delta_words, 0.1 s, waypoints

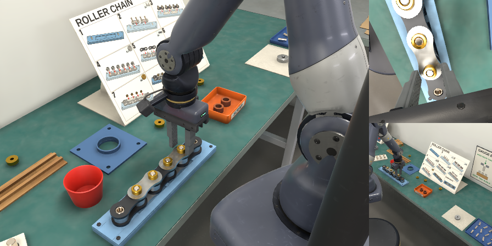R -8 525 608, 1 100 -1, -81 1 59, 34. Base. Camera 593, 0 61 80, 100 0 0

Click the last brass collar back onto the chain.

R right 2 up 32 near 2 tipaway 0 B500500500
